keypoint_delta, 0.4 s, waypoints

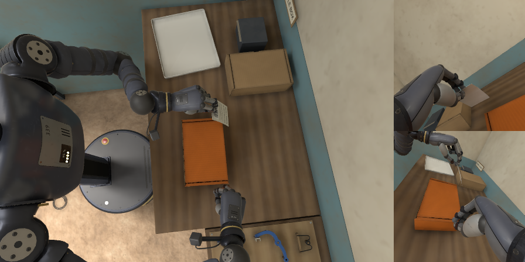R 72 763 -30, -20 95 24, 31 -17 94, 0, tips 15 42 124, 24 50 125, 6 50 125, -10 42 60, -21 40 55. L 52 705 240, 71 71 6, -70 71 -5, 0, tips 15 -42 123, 23 -52 124, 5 -53 124, -10 -43 56, -22 -42 51. Base. Camera 902, 0 97 23, 100 0 0

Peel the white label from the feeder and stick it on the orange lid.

R500500500499500496501499504t500503499i499499500m500498499r500500500l500500500 L486502415500499501500499501t501491497i498506498m500504498r499501501l501501500 B500500500
